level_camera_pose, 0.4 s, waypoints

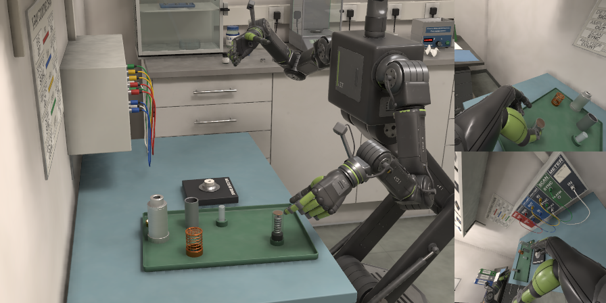R 74 373 1922, 30 6 -95, -92 27 -28, 96, tips 15 -12 123, 21 106 124, 4 106 125, -13 107 122, -28 104 102. L 150 606 1241, -77 58 25, 31 1 95, 27, tips 15 -17 124, 15 -76 126, 6 -43 75, -10 -40 66, -22 -39 59. Base. Camera 1519, 0 36 93, 100 0 0
R518593731530506405408527472096t500500500i500500500m500500500r500500500l500500500 L537651560423558525531501595027t500500500i500500500m500500500r500500500l500500500 B500500500

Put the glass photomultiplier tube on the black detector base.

R519593731 L531660564423558525531500595026i500501500m500500499r500499500
